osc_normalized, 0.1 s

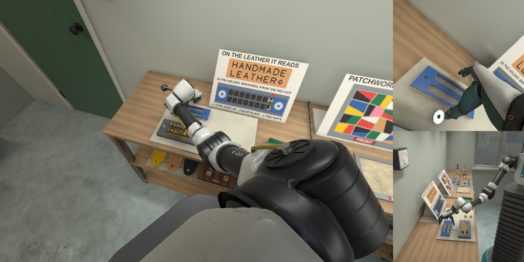R 571 -422 63, 0 0 -100, 56 -83 0, 96, tips 16 -12 123, 23 106 124, 6 106 125, -10 40 66, -22 39 60. Base. Head -38 55. Camera 49 -49 739, 45 -36 -82, -62 -78 0

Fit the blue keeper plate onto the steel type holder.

[0.000, 0.000, -0.031, 0.000, 0.000, 0.000, -0.58, 0.000, 0.031, 0.000, 0.000, -0.037, 0.000, 0.000, -0.031, 0.000, 0.000, 0.000, 0.000, 0.000, 0.000, 0.000, 0.000, 0.000, 0.000, 0.000, 0.000]
